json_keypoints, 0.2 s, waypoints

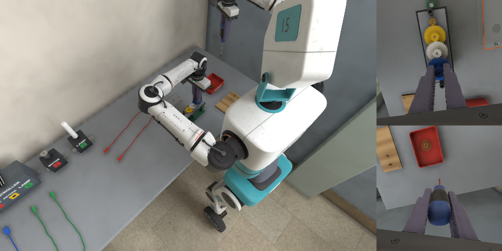R 560 -281 299, -1 -1 -100, 97 -26 0, 29. L 428 12 121, 0 0 -100, 99 12 0, 15. Base. Camera -110 484 1006, 42 -32 -85, -63 -78 -2
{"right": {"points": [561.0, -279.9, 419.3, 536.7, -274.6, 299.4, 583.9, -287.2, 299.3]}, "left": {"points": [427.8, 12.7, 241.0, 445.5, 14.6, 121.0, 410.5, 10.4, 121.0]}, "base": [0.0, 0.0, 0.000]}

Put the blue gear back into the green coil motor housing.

{"right": {"points": [560.9, -279.9, 419.6, 550.5, -278.3, 299.6, 569.9, -283.4, 299.6]}, "left": {"points": [427.8, 12.7, 236.7, 443.6, 14.3, 116.7, 412.4, 10.6, 116.7]}, "base": [0.0, -0.1, 0.000]}
